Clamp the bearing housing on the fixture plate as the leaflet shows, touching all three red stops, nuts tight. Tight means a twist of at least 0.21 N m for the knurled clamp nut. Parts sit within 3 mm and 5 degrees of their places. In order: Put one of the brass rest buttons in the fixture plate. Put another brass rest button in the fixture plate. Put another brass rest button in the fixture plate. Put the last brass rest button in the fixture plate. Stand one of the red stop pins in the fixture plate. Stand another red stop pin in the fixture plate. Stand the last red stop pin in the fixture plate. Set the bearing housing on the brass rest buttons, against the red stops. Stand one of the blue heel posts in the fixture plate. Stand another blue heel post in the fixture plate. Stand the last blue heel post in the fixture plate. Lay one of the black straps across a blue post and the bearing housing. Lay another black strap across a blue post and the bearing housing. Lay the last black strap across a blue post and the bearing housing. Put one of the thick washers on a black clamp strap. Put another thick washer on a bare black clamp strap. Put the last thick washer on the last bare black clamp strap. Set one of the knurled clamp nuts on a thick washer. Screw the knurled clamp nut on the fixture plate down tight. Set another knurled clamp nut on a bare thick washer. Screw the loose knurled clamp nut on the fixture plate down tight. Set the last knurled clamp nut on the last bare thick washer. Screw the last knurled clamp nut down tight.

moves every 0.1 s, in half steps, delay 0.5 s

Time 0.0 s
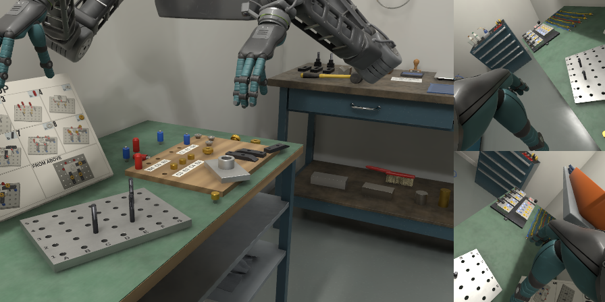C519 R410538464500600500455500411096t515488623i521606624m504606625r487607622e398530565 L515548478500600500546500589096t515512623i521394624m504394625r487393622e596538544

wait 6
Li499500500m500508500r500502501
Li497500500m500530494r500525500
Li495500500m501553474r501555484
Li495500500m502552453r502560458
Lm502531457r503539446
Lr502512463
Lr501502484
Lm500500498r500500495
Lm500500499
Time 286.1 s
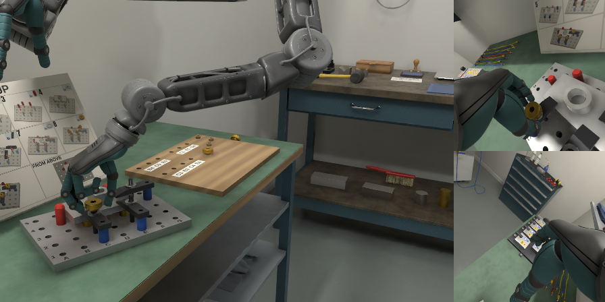C519 R429526417500600500478500402096t515488623i521606624m504606625r487607622e393518512 L437596455500600500591500542037t515479625i524427626m506427625r490460566e542533497

L500500500500494498500t501491498i499503499m500502499r500500498
L504502498500554498500t501486496i499505498m500505498r500500497
L501500496500594498500t501486496i499506499m500506498e575476436
L501500496502608500500t500485496i499508498m500507498r500500497
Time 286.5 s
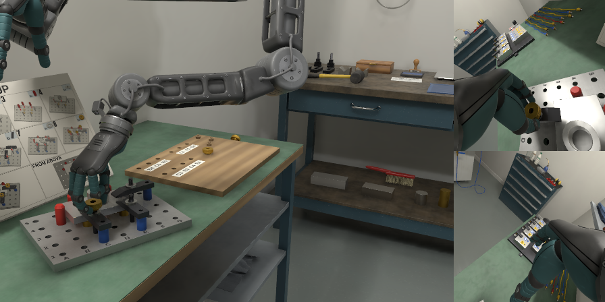C519 R429526417500600500478500402096t515488623i521606624m504606625r487607622e393518512 L437596455499600500538500592029t515476625i524432626m506432625r490460566e533543514

L501498494502606500500r500500497
L501498494502600500500
L501498494502594502500r500500497
L503498494502590502500t499485496
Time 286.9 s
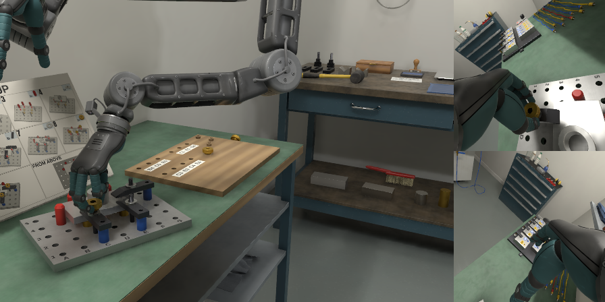C519 R429526417500600500478500403096t515488623i521606624m504606625r487607622e393518512 L437596455500600500546500589025t516473624i523433625m506433625r490460564e530544517

L501498494502588500500
L501496494500588500500t498487496r500499498
L501496494502594500500e432458456
L501496494502602500500t497489497i499507499m500505498
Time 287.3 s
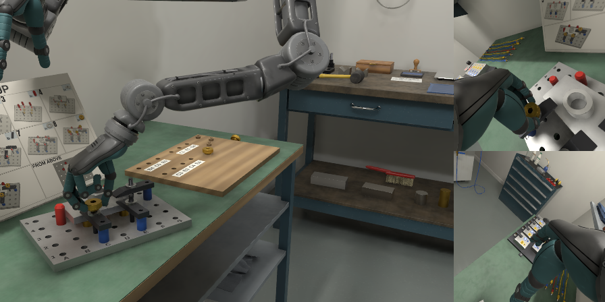C519 R429526417500600500478500403096t515488623i521606624m504606625r487607622e393518512 L437596456501600500594499534024t516473624i523433625m506434625r490460560e542535500

L501494494502578502500t499495499i500503499m500503499
Lt501501500i500501500m500501500r500501501
L501496496500482500500t501503500i500498500m500498500
L501498496498432498500t500505500i500496500m500497500
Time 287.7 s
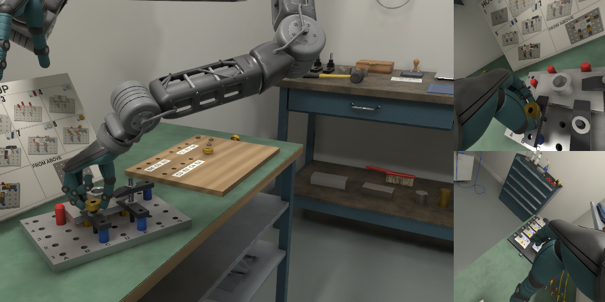C519 R429526417500600500478500403096t515488623i521606624m504606625r487607622e393518512 L437596456500600500596500472024t516472624i524433625m506433625r490459558e537526488

L504500498500406500500t500504500m500496499
L502502500500408500500
L498500502500414500500i499500499m500499500
L496500502500418502500
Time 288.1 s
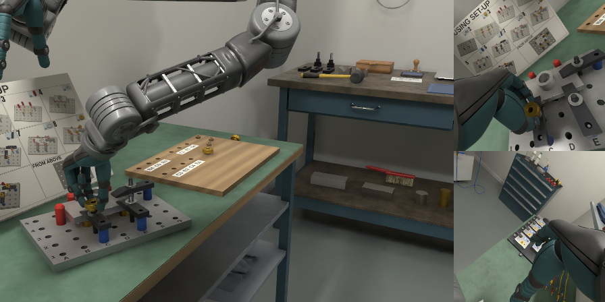C519 R429526417500600500478500403096t515488623i521606624m504606625r487607622e393518512 L437596455499600500577501436026t517473624i524431626m507432625r490459558e524520483

L499502504500418502500t499502500i500501500r500500503
L500502502498418500500m500499500r500500505e503550560
L498500502498410500500i500500501r500500506
L498502502498400500500t499498500i500501500m500502500r500500505
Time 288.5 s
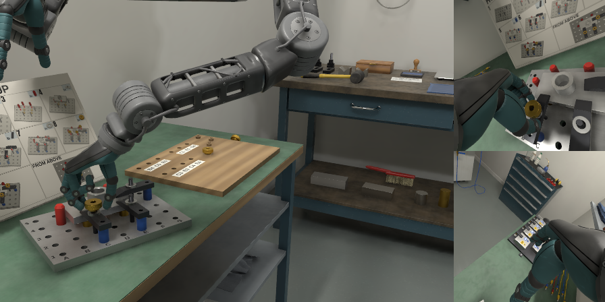C519 R429526417500600500478500402096t515488623i521606624m504606625r487607622e393518512 L437596455501600500600499492034t517477624i524427625m507428624r490460558e538525487

L498502502498392498500t499496500i500505500m500504500
L498502502498390498500m500504500r500500502e418536573
L500500502498418498500t500496500i500505500m500504500
L500500500498460498500t500499500i499500500m499500500
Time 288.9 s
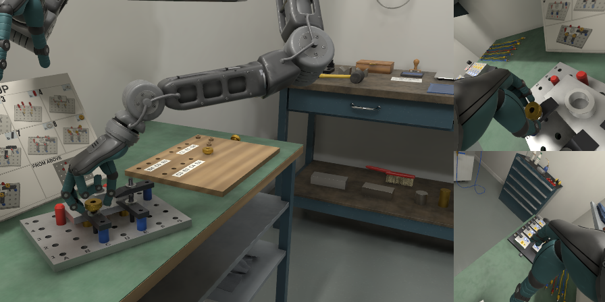C519 R429526417500600500478500402096t515488623i521606624m504606625r487607622e393518512 L437596455500600500587500549036t516479624i524428625m507428625r490460562e543532495

Lt501495499i500501499m500502499r500500499
Lt501490498i499503499m500503499r500500497
Lt501494499i500502500m500501500
L500500500500502500500t500494499i500503500m500502500r500500497
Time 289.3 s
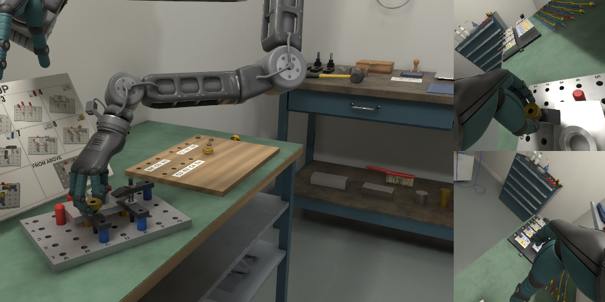C519 R429526417500600500478500402096t515488623i521606624m504606625r487607622e393518512 L437596455499600500530500595029t515476624i524432625m507431625r490460566e532542512

L500500500500504500500t500493498i500504499m500503499r500500497
L500502500502536500500t501491498i500505499
L500502498502580500500m500503499r500500497
L502500498502602500500t501490498i499505499m500504499r500500497e576466430
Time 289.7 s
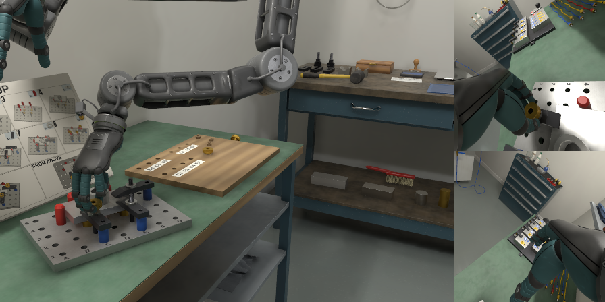C519 R429526417500600500478500403096t515488623i521606624m504606625r487607622e393518512 L437596455500600499521501598026t515474624i523433625m506433624r490460564e528543515

L500500498502604502500t501488498m500504499
L500500498502598502500t500486496i499507498m500505498r500499498
L502498498502592502500r500499498
L501498496502588500500t500485496i499508498m500506498
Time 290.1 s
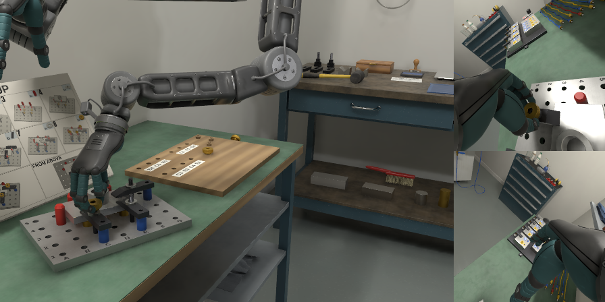C519 R429526417500600500478500403096t515488623i521606624m504606625r487607622e393518512 L437596455500600500538500593025t515474624i524433625m506433624r490460561e530543513

L501498496502584500500m500507498r500499499
L500498496502582500500
L500498496502584500500e449466466
L500498496502590502500i498510498r499498499
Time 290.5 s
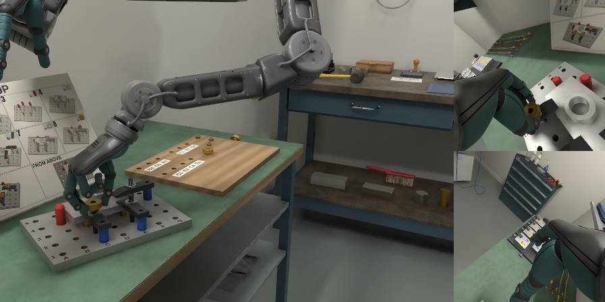C519 R429526417500600500478500403096t515488623i521606624m504606625r487607622e393518512 L437596456500600500593500536024t516473624i524433625m506434624r490459557e543531495

L500498496502596502500t499487497e412464475
L500496498500574500500t499494499i499505499m500503499r500499500
Lt500501500i501500500m500499500r501501501
L502498498500480500500t500502500i500498500m500498500r501502501
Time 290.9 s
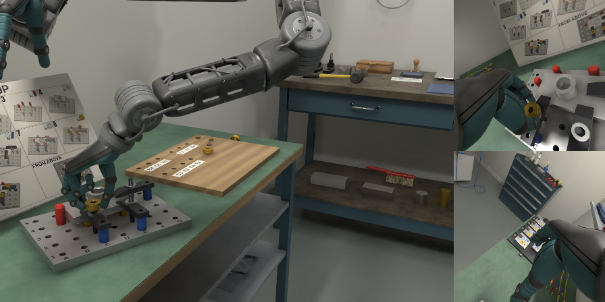C519 R429526417500600500478500403096t515488623i521606624m504606625r487607622e393518512 L437597456501600500599499485024t516472624i524433625m506434625r490458556e540524487

L501498496500432500500t500504500i500496500m500496500
L504502500500410498500e584532526
L502502502500410500500e569538536
L499502504500414502500i500500499
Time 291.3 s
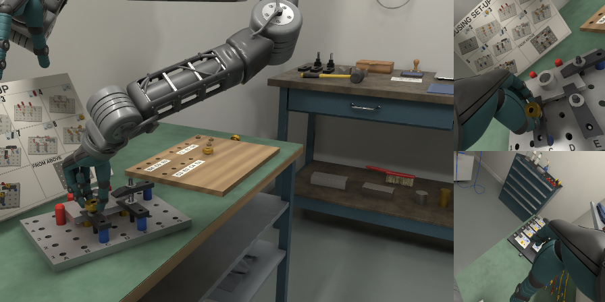C519 R429526417500600500478500403096t515488623i521606624m504606625r487607622e393518512 L437597455499600500576500434025t516473624i524432626m506433625r490457556e525518482

L498500502500418502500t500501500r500500501
L498500502500420500500t499502500m500499500r500501505e522538544
L498502502500418500500
L499502504498410500500m500499500r500501506
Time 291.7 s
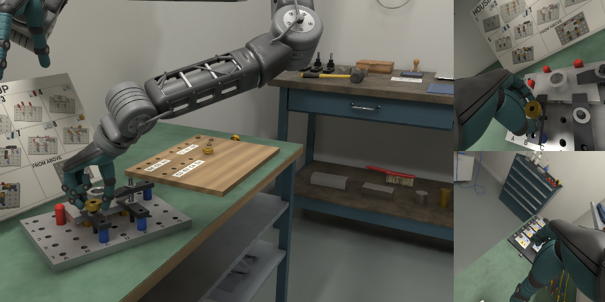C519 R429526417500600500478500402096t515488623i521606624m504606625r487607622e393518512 L437596455501600500597499475033t516477624i524428626m506429625r490458557e535521484

L500502502498402500500t499499500m500501500r500500506
L498502502498394498500t499495500i499504500m500504500
L498502502500388498500
L498500502498414498500t500496500i500504500m500504500e430522551
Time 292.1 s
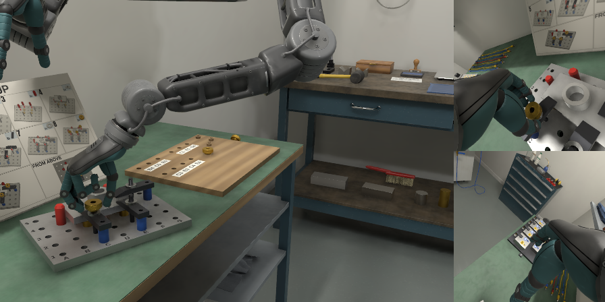C519 R429526417500600500478500402096t515488623i521606624m504606625r487607622e393518512 L437596455500600500594500534035t516478624i524428625m506428625r490459559e543528491

L500502502498460498500t501499500i500499500m500499500
L504502498500520498500t501495499i500501500m500502499r500500499
L502502498502574498500t501488497i499504499m500504498r500500497
L503500496500600498500t501485496i499506499m500506498e574466432
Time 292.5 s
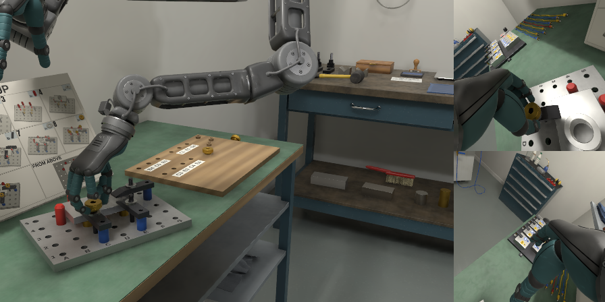C519 R429526417500600500478500402096t515488623i521606624m504606625r487607622e393518512 L437596455499600500549500587031t515476624i524430625m506430625r490459566e537540507

L503498496500604500500r500500497
L501498496502600502500t500486497i499506499m500506499r500500497
L499496494502592502500t499487497
L499496494502586500500i499507498m500507498r499500497
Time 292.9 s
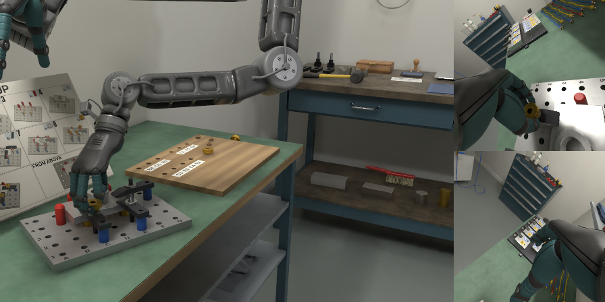C519 R429526417500600500478500403096t515488623i521606624m504606625r487607622e393518512 L437596455500600500536500593028t516474624i524431625m506432625r490459566e530542513

L499498494502584500500r499500497
L501496494502584502500
L501496494502582502500t497486496r500499497e455464463
L499496494500588500500
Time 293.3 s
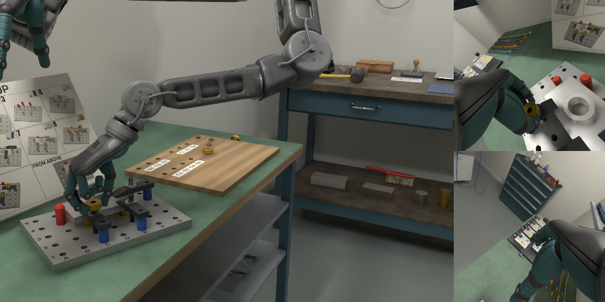C519 R429526417500600500478500403096t515488623i521606624m504606625r487607622e393518512 L437597456500600500589500546025t517472624i523432625m506433625r490459562e543534498

L499496494500596500500e412468475
L500494496502582502500t498493498i500504499m500504499
Lt500499500i500501500m500501500r500501501
L500494496500494500500t501502500i500498500m500498500
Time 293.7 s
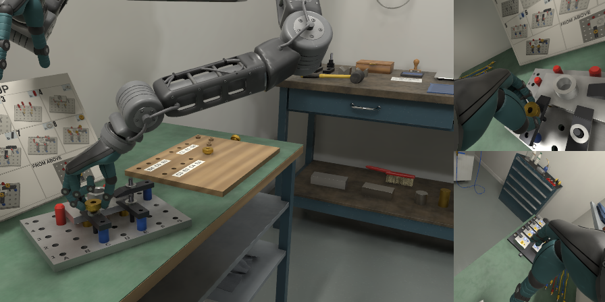C519 R429526417500600500478500403096t515488623i521606624m504606625r487607622e393518512 L437597456500600500599500488024t518472624i523432625m506433625r490459559e540524486

L500496496498448500500t500504500i499496500m500497500
L502500498498418500500t500504500m500497500
L502502502500410500500m500498500e576530525
L499502504502414502500e556546547
